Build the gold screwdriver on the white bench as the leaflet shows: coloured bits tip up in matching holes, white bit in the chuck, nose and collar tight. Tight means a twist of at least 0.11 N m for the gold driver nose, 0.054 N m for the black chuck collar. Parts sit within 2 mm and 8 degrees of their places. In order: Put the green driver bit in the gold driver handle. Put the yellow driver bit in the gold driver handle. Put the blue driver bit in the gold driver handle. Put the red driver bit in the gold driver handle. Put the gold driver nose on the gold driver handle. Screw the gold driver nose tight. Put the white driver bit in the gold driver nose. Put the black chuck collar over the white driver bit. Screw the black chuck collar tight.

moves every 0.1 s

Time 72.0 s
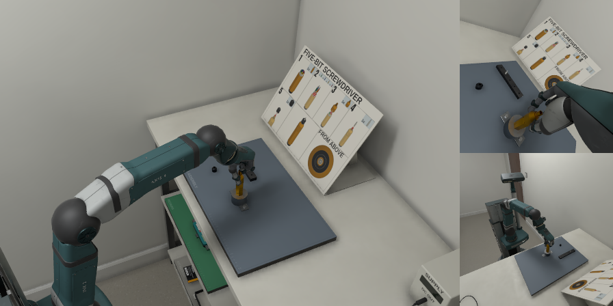C541 R510736489500600500577500564003t506534625i525560625m506545570e421692412

Rt513515495i494487495
Ri495486495
Rt511517494i497485495
hold
Rt502499499i497502500
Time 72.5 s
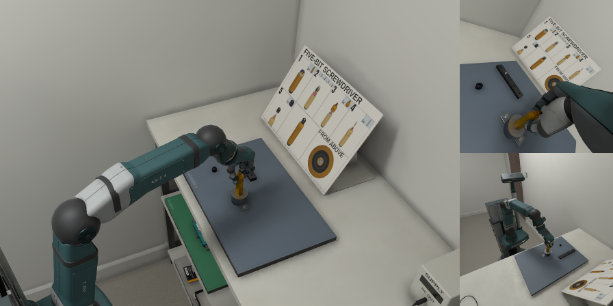C541 R510736489500600500577500564008t516531625i517563625m506545570e421692412

Rt501496500i498505500
Rt500495500i498505500
Rt497497500i503503500
Rt490500500i509500500
Rt485505500i514496500
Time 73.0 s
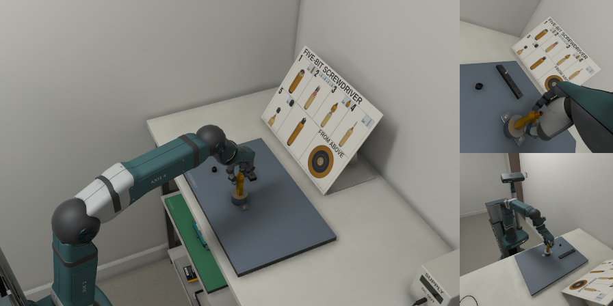C541 R510736489500600500577500564015t513526625i519568626m506545570e421692412

Rt486507500i513493500
Rt494509499i506492499
Rt504512499i497488498
Rt512516498i492485495
Rt514510499i493488496
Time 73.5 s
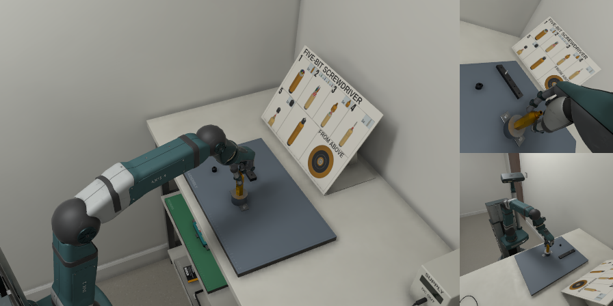C541 R510736489500600500577500564000t503537625i528558625m506545570e421692412

hold
Rt513510498
Rt513511497i494488495
Rt513512495i493488494
Rt513514495
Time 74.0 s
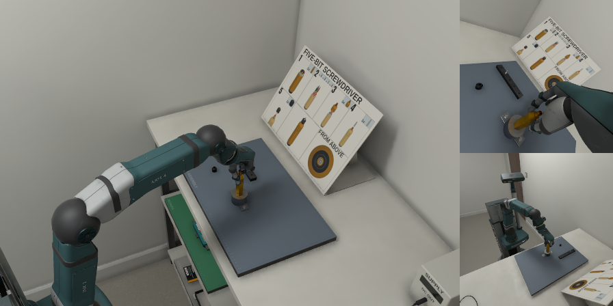C541 R510736489500600500577500564005t507533625i524560625m506545570e421692412

Rt513516494i495486494
Ri496485494
Rt510518494i498485495
Rt504500499i498502500
Rt502498499i499504500
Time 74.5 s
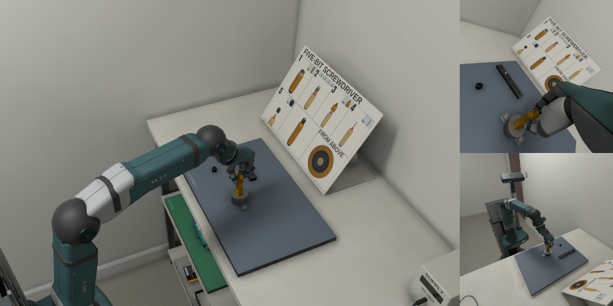C541 R510736489500600500577500564009t517530625i516564625m506545570e421692412

Rt501496500i499505500
Rt498497500i500504500
Rt492498500i506502500
Rt486503500i512497500
Rt485506500i514493500
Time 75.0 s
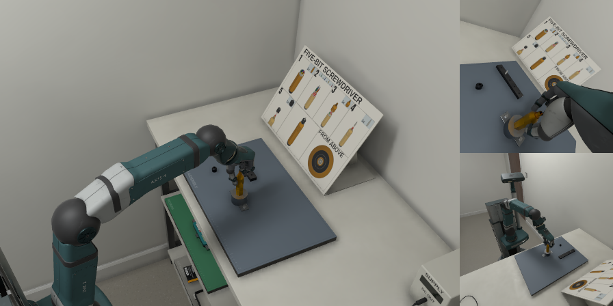C541 R510736489500600500577500564014t509527625i522568625m506545570e421692412

Rt491508500i509492500
Rt501511499i501490498
Rt509515498i494486496
Rt512516497i492485495
Rt513509499i493489496
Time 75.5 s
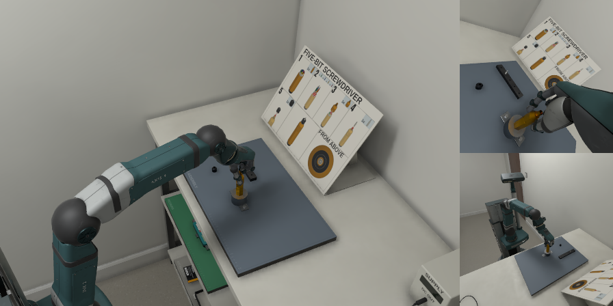C541 R510736489500600500577500564000t503538624i528558625m506545570e421692412

Rt513509499
Rt514510497
Rt513512496i495488495
Rt513514495i494488494
Rt513515495i494487494
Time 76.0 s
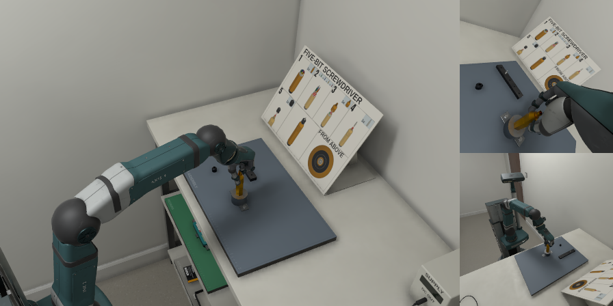C541 R510736489500600500577500564005t509533625i523561625m506545570e421692412

Rt512516494i495486494
Rt510518494
Ri499484495
Rt501499499i498502500
Rt501496499i499505500
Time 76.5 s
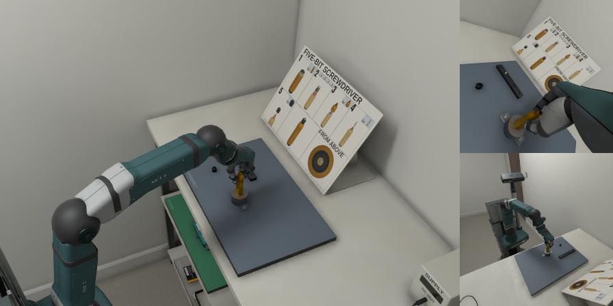C541 R510736489500600500577500564009t517530625i515564625m506545569e421692412

Rt499496500i499505500
Rt495497500i504503500
Rt488501500i510500500
Rt485505500i515495500
Rt487507500i512493500
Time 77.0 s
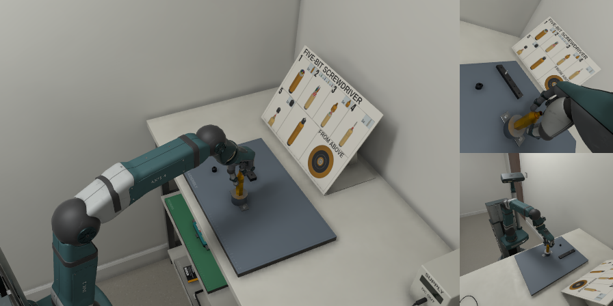C541 R510736489500600500577500564013t506528625i525567625m506545570e421692412

Rt496509499i504491499
Rt506513499i496488497
Rt512516497i492485495
Rt514510499i493489496
hold
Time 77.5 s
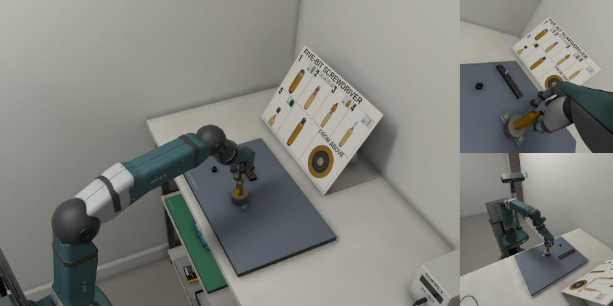C541 R510736489500600500577500564000t503537625i527558625m506545570e421692412

Rt514510498
Rt513512496i495488495
Ri495488495
Rt512515495i494487495
Rt512516494i495486494
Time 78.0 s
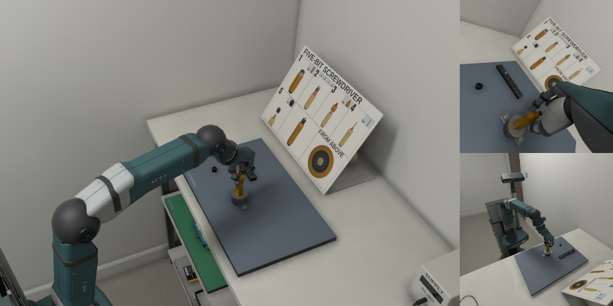C541 R510736489500600500577500564006t509532625i522561625m506545570e421692412

Rt511517494i496485494
hold
Rt503500499i498502500
Rt501497499i499505500
Rt501496499i499506500
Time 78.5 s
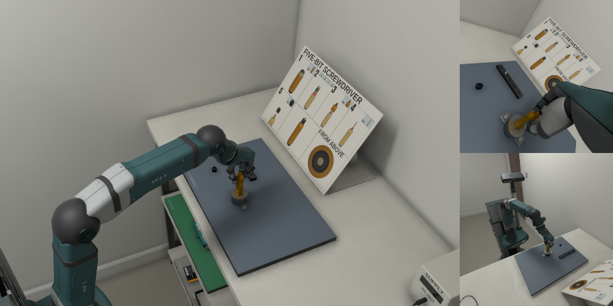C541 R510736489500600500577500564011t516529625i515565625m506545570e421692412

Rt498497500i502504500
Rt491499500i508501500
Rt485504500i513496500
Rt485507500i513493500
Rt492508500i507492500
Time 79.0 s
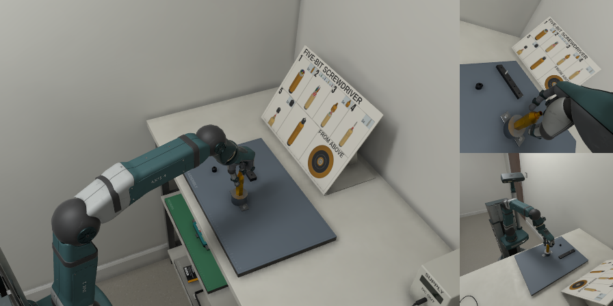C541 R510736489500600500577500564010t503530625i528565625m506545570e421692412

Rt502511499i499489498
Rt511515498i494485496
Rt513515498i493485495
Rt514509499i494489496
hold
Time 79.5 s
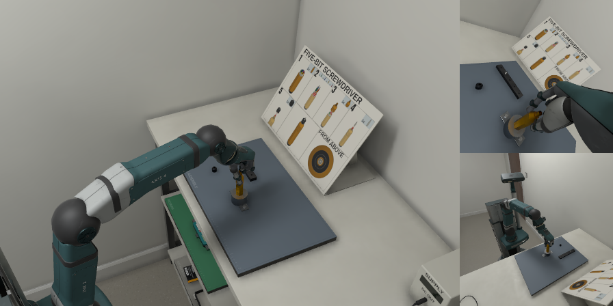C541 R510736489500600500577500563000t504537625i528558625m506545570e421692412

R500501500t513510497i493489495
Rt513512496
Rt513514495i493488494
Rt513515495
Rt512516494i495486494
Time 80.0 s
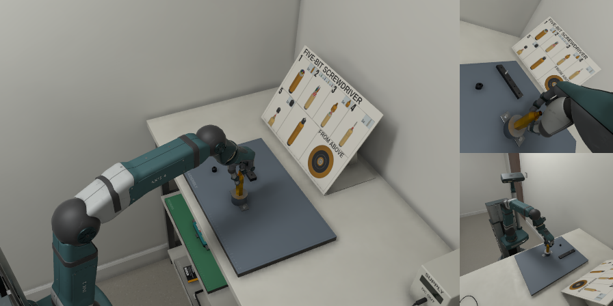C541 R510736489500600500577500564006t509532625i521562625m506545570e421692412

Rt511517494
Rt509518494
Rt503498500i499503501
Rt500495500i499506501
Rt498495500i500505500
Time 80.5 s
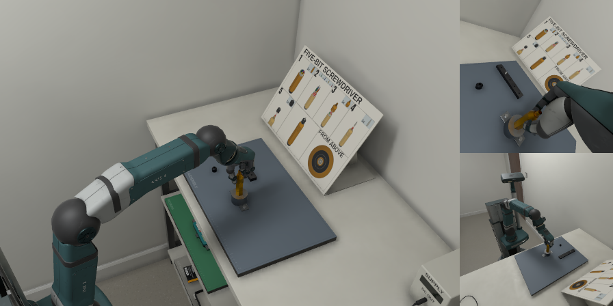C541 R510736489500600500577500564011t518529625i515565626m506545570e421692412

Rt493498500i505503500
Rt487502500i512499500
Rt484506500i514495500
Rt489508499i510492499
Rt498510499i502490498
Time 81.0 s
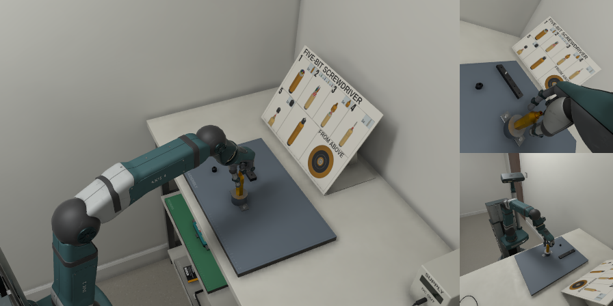C541 R510736489500600500577500564008t501531625i530563625m506545570e421692412

Rt508514499i495487497
Rt512516498i492485496
Rt514510499i494489497
hold
Rt513510497i494489495
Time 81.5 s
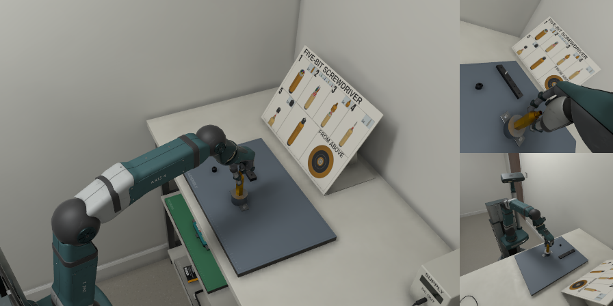C541 R510736489500600500577500564001t505536625i527559626m506545570e421692412

Rt513512496i494488494
Rt513513495i494487494
Rt513515494i495487494
Rt512516494i495486494
Rt511517494
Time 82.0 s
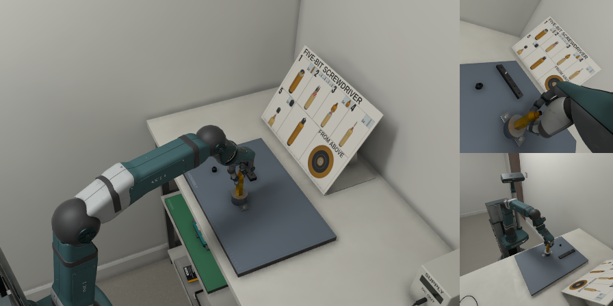C541 R510736489500600500577500564007t512531625i519563625m506545570e421692412

Rt509518494i499484495
Rt503499499i498502500
Rt501496499i499505500
Rt500495500i499505500
Rt496497500i503504500
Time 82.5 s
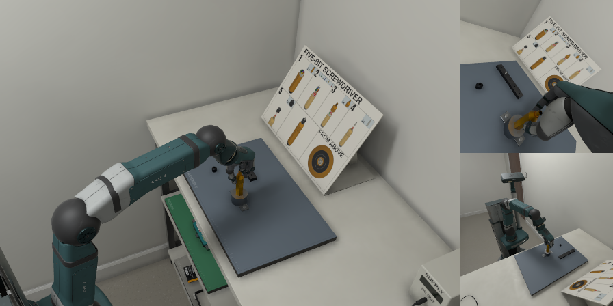C541 R510736489500600500577500564013t517528624i515567625m506545570e421692412

Rt489500500i509500500
Rt485505500i514496500
Rt486507500i513493500
Rt494509500i506492499
Rt504512500i497488498
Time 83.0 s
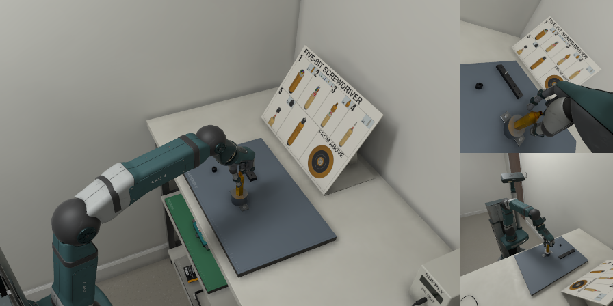C541 R510736489500600500577500564006t500532625i531562625m506545570e421692412

Rt511516498i492485496
Rt514510499
Ri494489496
Rt513509498
Rt513511497i494488495
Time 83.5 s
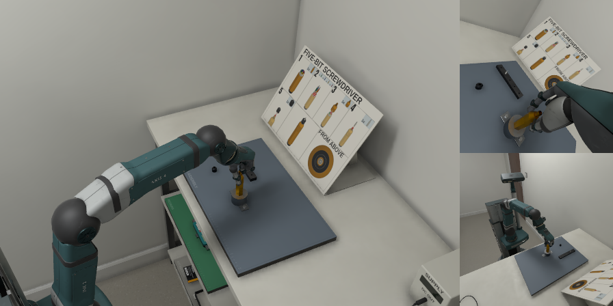C541 R510736489500600500577500564002t506535625i526559625m506545570e421692412

Rt513513495i494488494
Ri494487494
Rt512516494i495486494
Rt511517494i496485495
Rt510518494
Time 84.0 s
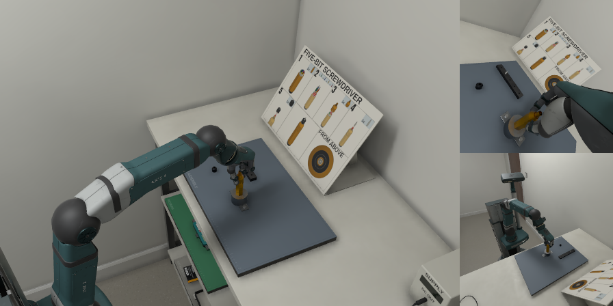C541 R510736489500600500577500564008t513531625i518562625m506545570e421692412

Rt504500499i497502500
Rt502497500i498503500
Rt501496500i498505500
Rt499497500i501504500
Rt493499500i507502500
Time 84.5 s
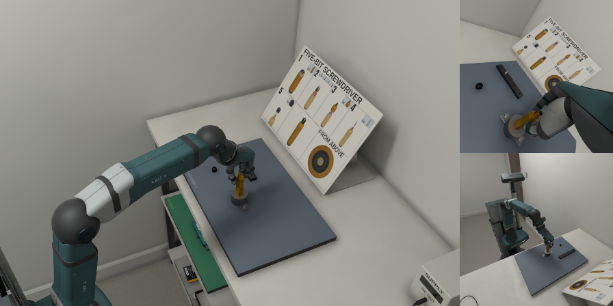C541 R510736489500600500577500564014t517527625i515568626m506545570e421692412

Rt486503500i512498500
Rt485506500i514494500
Rt490508499i509492499
Rt501511499i501490498
Rt509514498i494486496
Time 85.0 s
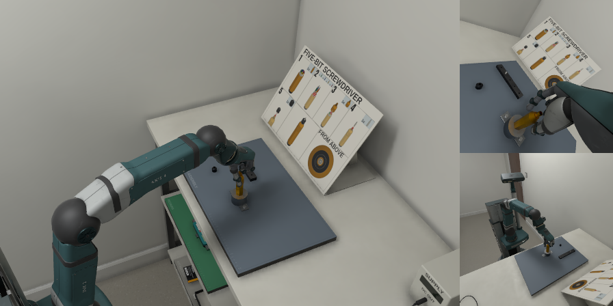C541 R510736489500600500577500564002t501535625i530560625m506545570e421692412

Rt512515498i492485495
Rt513509499i493489496
hold
R500501500t513510497
Rt513512496i495488495
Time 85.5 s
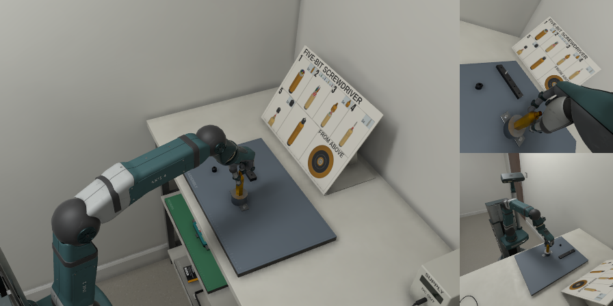C541 R510736489500600500577500564003t506534625i525559625m506545570e421692412

Rt513514495i494488495
Rt513515495
Rt512516494i495486494
Rt511518494
hold
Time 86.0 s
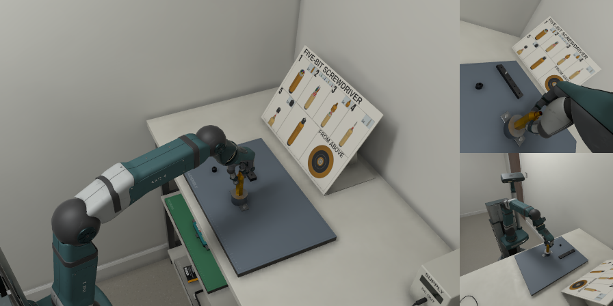C541 R510736489500600500577500564008t513531625i517563625m506545570e421692412

Rt503499499i499502500
Rt501496499i499505500
Rt500496499i499505500
Rt495497500i504503500
Rt488501500i510500500
